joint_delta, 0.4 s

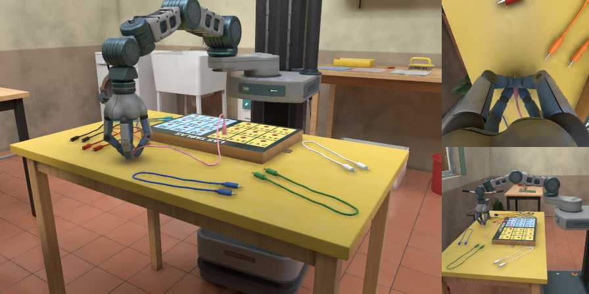R joints 40 -38 70 47 0 63 -126, 719 -120 24, 1 0 -100, -57 82 -1, 10, tips 0 -10 153, 9 0 152, 0 19 157, -17 0 156. Torso joints 573. Base. Camera 1471 548 349, -85 -44 -31, -46 89 -1

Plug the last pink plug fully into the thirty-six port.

R500500481504499516501490t500499501i499500500m500488495r510500495 B500500500
